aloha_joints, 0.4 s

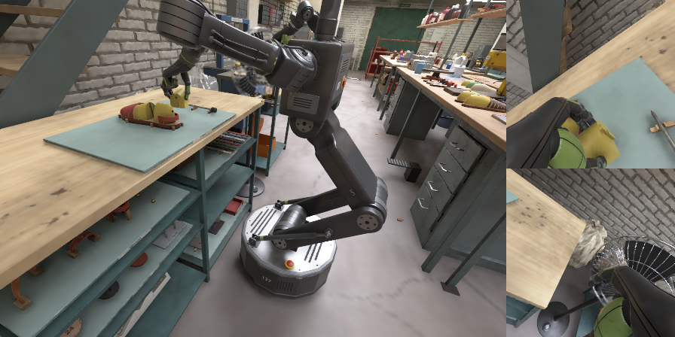R joints 126 87 -79 133 97 -98 47, 319 -325 1079, 0 0 -100, 100 -1 0, 83, tips 15 -2 125, 24 96 125, 6 97 125, -10 40 66, -22 39 60. L joints 121 54 -117 120 68 -75 87, 477 240 943, -2 0 -100, -95 -31 2, 44, tips 15 -17 124, 23 -76 125, 6 -77 125, -10 -40 58, -21 -40 53. Torso joints 331. Base. Camera -195 897 1178, 38 -77 -52, -87 -48 7
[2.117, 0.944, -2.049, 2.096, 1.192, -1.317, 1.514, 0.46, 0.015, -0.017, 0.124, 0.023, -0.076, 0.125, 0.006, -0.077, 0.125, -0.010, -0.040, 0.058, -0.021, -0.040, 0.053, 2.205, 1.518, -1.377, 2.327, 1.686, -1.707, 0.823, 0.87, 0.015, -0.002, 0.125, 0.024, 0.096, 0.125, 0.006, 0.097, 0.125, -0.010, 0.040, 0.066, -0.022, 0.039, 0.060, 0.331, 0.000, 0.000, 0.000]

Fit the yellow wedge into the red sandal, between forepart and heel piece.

[2.191, 1.131, -2.026, 2.025, 1.424, -1.071, 0.782, 0.31, 0.016, -0.043, 0.118, 0.022, -0.064, 0.123, 0.006, -0.064, 0.122, -0.011, -0.042, 0.056, -0.021, -0.041, 0.051, 2.206, 1.516, -1.376, 2.325, 1.687, -1.709, 0.823, 0.87, 0.015, -0.002, 0.125, 0.024, 0.096, 0.125, 0.006, 0.097, 0.125, -0.010, 0.040, 0.067, -0.021, 0.039, 0.060, 0.330, 0.000, 0.000, 0.000]
